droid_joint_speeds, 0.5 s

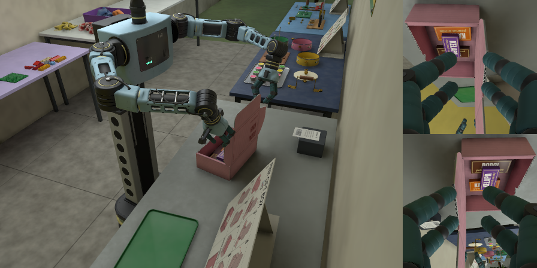R joints 85 44 -88 74 112 -75 -154, 560 -175 242, -3 46 -89, -100 0 3, 26, tips 19 -21 131, 19 21 131, -19 21 131, -19 -21 131. L joints 79 44 -80 75 107 -78 -153, 558 178 241, -3 -46 -89, 100 -1 -3, 26, tips 19 21 132, 19 -21 131, -19 -21 131, -19 22 131. Torso joints 769. Base. Camera 1048 -997 919, -47 68 -57, 83 56 -3

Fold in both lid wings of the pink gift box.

[-0.01, -0.03, 0.00, -0.03, 0.00, 0.01, -0.01, 0.77, 0.000, 0.000, 0.000, 0.000, 0.000, 0.000, 0.000, 0.000, 0.000, 0.000, 0.000, 0.000, -0.02, -0.03, 0.01, -0.05, 0.00, 0.00, -0.01, 0.77, 0.000, 0.000, 0.000, 0.000, 0.000, 0.000, 0.000, 0.000, 0.000, 0.000, 0.000, 0.000, 0.000, 0.000, 0.000, 0.000]
